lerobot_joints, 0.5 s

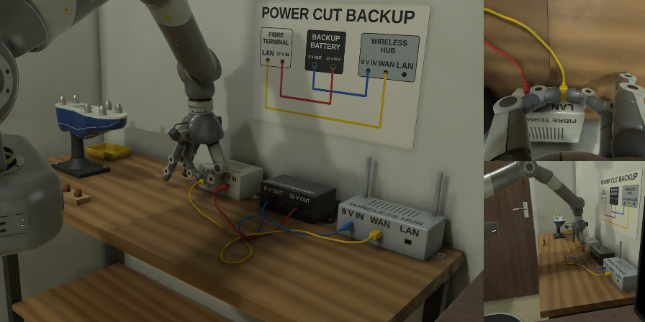R joints -36 59 5 70 -23 57 -80, 606 429 32, 5 1 -100, -30 95 -1, 7, tips 0 -18 157, 30 103 174, 0 13 160, -30 94 177. Torso joints 730. Base. Camera 33 -680 437, 51 82 -27, 86 -52 3
{"j1.pos": -35.6, "j2.pos": 58.6, "j3.pos": 5.2, "j4.pos": 70.4, "j5.pos": -22.9, "j6.pos": 56.7, "j7.pos": -79.6, "grip.pos": 5, "thumb_x.pos": 0.0, "thumb_y.pos": -17.8, "thumb_z.pos": 157.3, "index_x.pos": 30.3, "index_y.pos": 102.9, "index_z.pos": 173.5, "middle_x.pos": 0.0, "middle_y.pos": 12.6, "middle_z.pos": 160.0, "ring_x.pos": -30.3, "ring_y.pos": 94.2, "ring_z.pos": 176.7, "t1.pos": 730.4, "forward.pos": 0.0, "left.pos": 0.0, "turn_left.pos": 0.0}

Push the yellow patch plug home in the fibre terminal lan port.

{"j1.pos": -35.6, "j2.pos": 58.6, "j3.pos": 5.2, "j4.pos": 70.5, "j5.pos": -22.9, "j6.pos": 56.7, "j7.pos": -79.5, "grip.pos": 15, "thumb_x.pos": 0.0, "thumb_y.pos": -26.3, "thumb_z.pos": 157.4, "index_x.pos": 30.3, "index_y.pos": 107.6, "index_z.pos": 170.9, "middle_x.pos": 0.0, "middle_y.pos": 21.7, "middle_z.pos": 160.2, "ring_x.pos": -30.3, "ring_y.pos": 105.7, "ring_z.pos": 170.7, "t1.pos": 730.4, "forward.pos": 0.0, "left.pos": 0.0, "turn_left.pos": 0.0}
